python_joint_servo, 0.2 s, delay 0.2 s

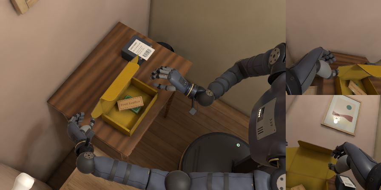R joints 9 25 -45 125 -65 -66 88, 526 -137 220, 89 -2 -45, 41 -33 85, 24, tips 15 29 124, 21 67 125, 4 68 125, -13 70 122, -27 72 110. L joints 64 8 -17 33 73 -63 1, 757 78 210, -15 -81 -57, -98 17 1, 30, tips 14 -25 125, 21 -69 126, 4 -69 125, -13 -70 121, -28 -72 109. Torso joints 719. Base. Camera 493 411 1264, 6 -41 -91, -98 -21 3
right.servo_j([0.151, 0.433, -0.784, 2.179, -1.139, -1.157, 1.528])
right.gripper.move(0.024)
right.move_thumb(0.015, 0.029, 0.124)
right.move_index(0.021, 0.067, 0.125)
right.move_middle(0.004, 0.068, 0.125)
right.move_ring(-0.013, 0.070, 0.122)
right.move_little(-0.027, 0.072, 0.110)
left.servo_j([1.125, 0.143, -0.291, 0.583, 1.281, -1.106, 0.019])
left.gripper.move(0.030)
left.move_thumb(0.014, -0.025, 0.125)
left.move_index(0.021, -0.069, 0.126)
left.move_middle(0.004, -0.069, 0.125)
left.move_ring(-0.013, -0.070, 0.121)
left.move_little(-0.028, -0.072, 0.109)
torso.move(0.719)
base.move(0.000, 0.000, 0.000)

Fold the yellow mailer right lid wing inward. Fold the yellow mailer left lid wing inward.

right.servo_j([0.114, 0.605, -0.571, 2.321, -0.674, -1.130, 1.589])
right.gripper.move(0.030)
right.move_thumb(0.015, 0.025, 0.125)
right.move_index(0.021, 0.069, 0.126)
right.move_middle(0.004, 0.069, 0.126)
right.move_ring(-0.013, 0.069, 0.122)
left.servo_j([1.124, 0.143, -0.292, 0.585, 1.279, -1.104, 0.021])
left.move_thumb(0.015, -0.025, 0.125)
